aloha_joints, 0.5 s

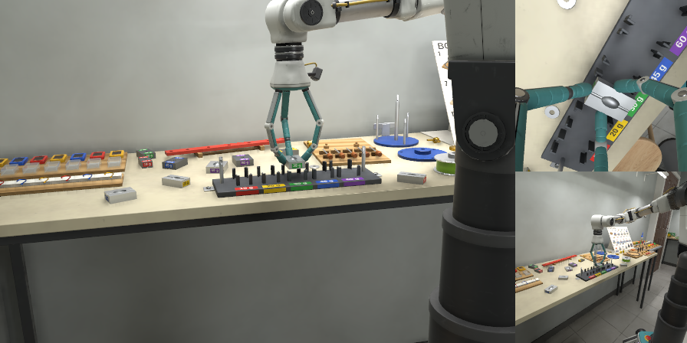R joints 61 56 -80 118 71 -85 -78, 478 -233 53, -4 3 -100, -76 65 5, 32, tips 0 -19 198, 21 12 199, -21 12 199. Torso joints 419. Base. Camera -183 697 342, 61 -75 -27, -78 -63 -3
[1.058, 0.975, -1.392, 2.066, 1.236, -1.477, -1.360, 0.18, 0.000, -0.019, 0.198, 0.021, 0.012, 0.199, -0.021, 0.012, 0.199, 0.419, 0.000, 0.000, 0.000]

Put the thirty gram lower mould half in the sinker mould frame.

[1.050, 0.970, -1.391, 2.041, 1.251, -1.463, -1.380, 0.09, 0.000, -0.015, 0.198, 0.004, 0.008, 0.194, -0.003, 0.008, 0.194, 0.419, 0.000, 0.000, 0.000]
